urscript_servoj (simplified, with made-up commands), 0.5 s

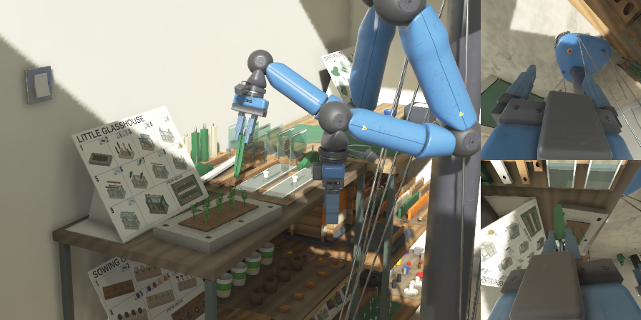R joints 5 1 123 17 -112 107, 449 -186 191, 20 25 -95, -96 25 -14, 19. L joints 15 -35 142 0 -107 -15, 211 251 134, 0 0 -100, 0 -100 0, 94. Torso joints 754. Base. Camera 302 1917 734, 7 -96 -28, -100 -7 1
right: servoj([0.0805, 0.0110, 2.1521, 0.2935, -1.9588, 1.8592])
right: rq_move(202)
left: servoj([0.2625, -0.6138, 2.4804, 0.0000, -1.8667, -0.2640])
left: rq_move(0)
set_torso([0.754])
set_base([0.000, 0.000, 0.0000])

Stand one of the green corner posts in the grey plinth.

right: servoj([-0.0893, 0.1094, 1.9527, 0.2360, -1.9061, 2.2938])
right: rq_move(255)
left: servoj([0.2615, -0.6179, 2.4831, 0.0004, -1.8642, -0.2630])
set_base([0.000, 0.000, 0.0005])
